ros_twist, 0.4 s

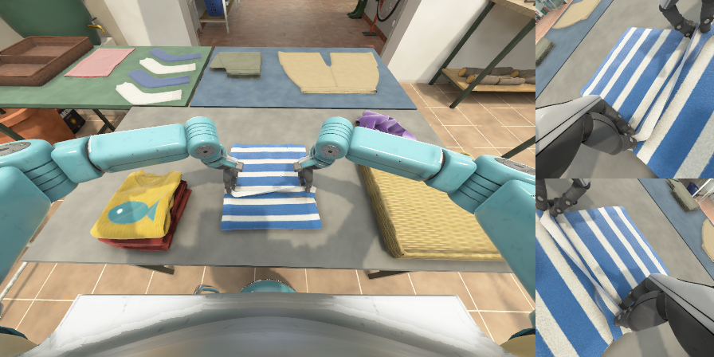R 442 -122 839, -40 -10 -91, 88 22 -41, 0, tips 14 40 125, 21 55 127, 2 52 126. L 441 121 840, -40 10 -91, -88 22 41, 0, tips 16 -37 125, 22 -52 126, 4 -48 124. Base. Head 0 56. Camera 147 0 1330, 56 0 -83, 0 -100 0

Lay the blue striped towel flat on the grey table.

right_twist: {linear: {x: 0.018, y: -0.002, z: 0.001}, angular: {x: 0.06, y: -0.28, z: 0.00}}
right_gripper: {position: 0.039}
right_thumb: {thumb_x: -0.006, thumb_y: -0.091, thumb_z: 0.015}
right_index: {index_x: 0.002, index_y: 0.071, index_z: 0.007}
right_middle: {middle_x: 0.002, middle_y: 0.050, middle_z: 0.003}
left_twist: {linear: {x: 0.018, y: 0.001, z: 0.000}, angular: {x: -0.05, y: -0.28, z: 0.01}}
left_gripper: {position: 0.038}
left_thumb: {thumb_x: -0.006, thumb_y: 0.092, thumb_z: 0.015}
left_index: {index_x: 0.002, index_y: -0.069, index_z: 0.005}
left_middle: {middle_x: 0.001, middle_y: -0.052, middle_z: 0.005}
cmd_vel: {linear: {x: 0.000, y: 0.000}, angular: {z: 0.000}}
head: {pan: 0.00, tilt: 0.00}
